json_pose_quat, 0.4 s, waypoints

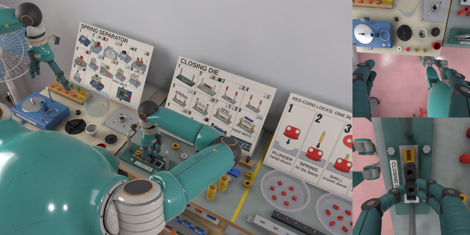R 386 -30 850, -1 -1 -100, 100 -1 -1, 15, tips 0 -16 145, 12 16 147, -12 16 147. L 309 320 1128, 0 0 -100, 0 -100 0, 126, tips 0 75 145, 12 -74 147, -12 -74 147. Base. Camera -233 -458 1794, 63 33 -70, 49 -87 3
{"right": {"position": [0.386, -0.030, 0.850], "rotation": [0.001, 0.709, 0.705, -0.005], "gripper": 0.015, "thumb": [0.000, -0.016, 0.145], "index": [0.012, 0.016, 0.147], "middle": [-0.012, 0.016, 0.147]}, "left": {"position": [0.309, 0.320, 1.128], "rotation": [0.001, 1.000, 0.000, 0.002], "gripper": 0.126, "thumb": [0.000, 0.075, 0.145], "index": [0.012, -0.074, 0.147], "middle": [-0.012, -0.074, 0.147]}, "base": [0.000, 0.000, 0.000]}

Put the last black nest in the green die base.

{"right": {"position": [0.384, -0.032, 0.845], "rotation": [0.006, 0.709, 0.705, 0.004], "gripper": 0.000, "thumb": [0.000, -0.005, 0.141], "index": [0.012, 0.006, 0.143], "middle": [-0.012, 0.007, 0.144]}}
